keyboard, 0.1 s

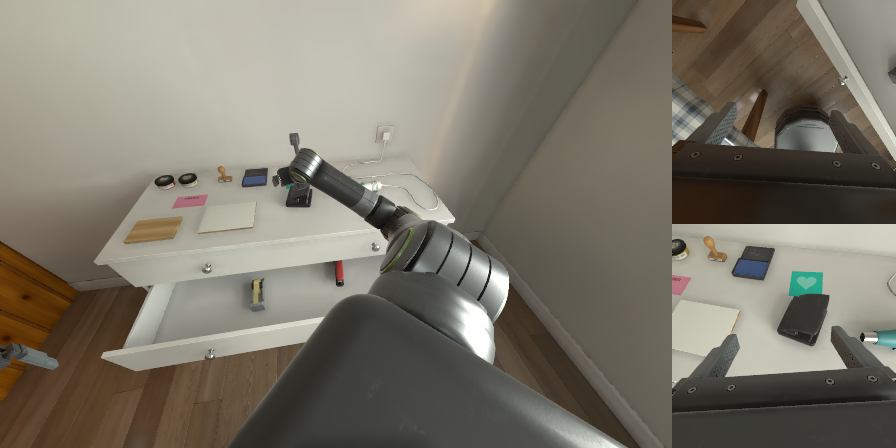R -142 426 636, -34 64 69, 90 0 44, 110. L -612 521 70, 0 100 0, 59 0 81, 110. Camera 963, 0 71 70, 100 0 0

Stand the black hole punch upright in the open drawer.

R> a1 f3 w1 e1 L> d1 r1 w3 i1 e1 x40
